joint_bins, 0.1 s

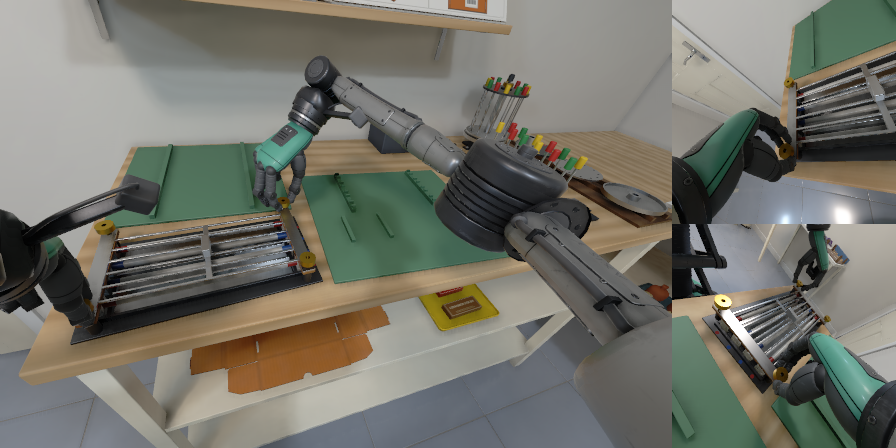R joints 103 21 -75 40 115 -97 -88, 636 -134 875, 0 0 -100, -36 93 0, 17, tips 15 30 124, 23 62 125, 6 62 124, -10 40 64, -21 39 57. L joints 113 51 -93 131 59 -97 102, 483 145 873, 0 0 -100, -91 -42 0, 21, tips 16 -29 124, 24 -65 124, 6 -64 124, -10 -40 65, -21 -39 59. Torso joints 140. Base. Head -22 25. Camera 203 -36 1185, 69 -35 -63, -37 -92 10

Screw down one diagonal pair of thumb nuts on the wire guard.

128 128 128 128 128 128 128 4 128 129 128 128 127 128 128 126 128 128 128 127 128 128 126 128 128 128 128 128 128 128 5 128 128 128 128 128 128 128 128 128 128 128 127 128 128 127 128 128 128 128 128 128
